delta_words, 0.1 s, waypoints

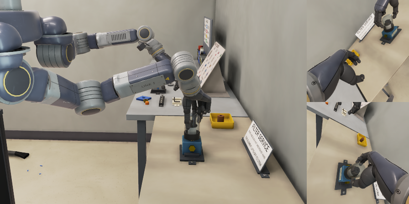R 128 373 1018, 0 100 0, 49 0 87, 56, tips 15 11 124, 24 82 125, 6 82 125, -10 40 66, -22 39 60. L 65 319 1298, 0 100 0, -91 0 41, 40, tips 15 -19 124, 24 -75 125, 6 -74 125, -10 -41 65, -22 -39 59. Base. Camera 491, 0 28 96, 100 1 0

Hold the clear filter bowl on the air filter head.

R away 1 ccw 41 close 14t500507500i500492500m500492500r500500500l500500499 L up 1 tipaway 0 close 1t500500500i500500500m500500500r500500500l500500500 B500500500
